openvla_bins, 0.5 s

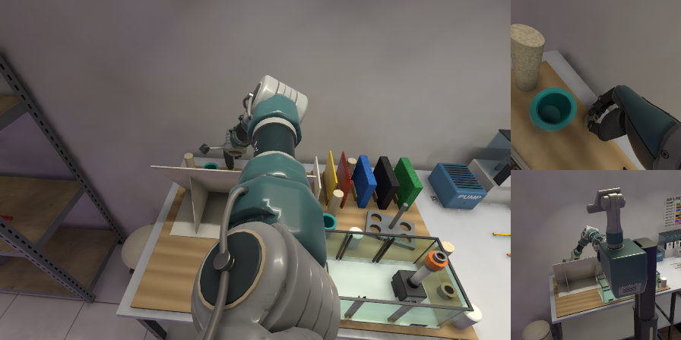R -97 -19 987, 0 71 70, -23 -68 69, 8, tips 15 34 124, 23 55 125, 6 59 126, -10 40 60, -21 40 54. Base. Head -83 44. Camera 717, 0 -72 -70

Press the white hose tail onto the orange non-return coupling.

128 128 128 128 128 128 0 128 130 127 128 128 128 128 127 128 128 129 127 128 130 126 128 128 128 128 128
